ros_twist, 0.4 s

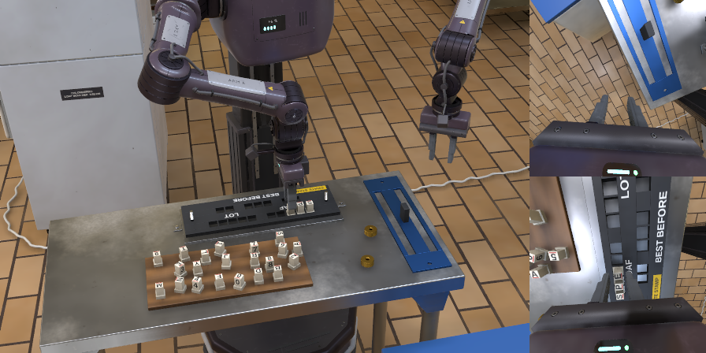R 345 -80 56, 0 0 -100, -99 17 0, 28. L 405 296 119, 0 0 -100, -68 -73 0, 34. Base. Camera 1735 -615 1118, -79 27 -55, 35 94 -4

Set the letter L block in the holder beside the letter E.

right_twist: {linear: {x: 0.046, y: -0.121, z: 0.058}, angular: {x: 0.00, y: -0.01, z: -0.80}}
right_gripper: {position: 0.028}
left_twist: {linear: {x: 0.000, y: 0.001, z: 0.000}, angular: {x: 0.00, y: 0.00, z: 0.00}}
left_gripper: {position: 0.034}
cmd_vel: {linear: {x: 0.000, y: 0.000}, angular: {z: 0.000}}
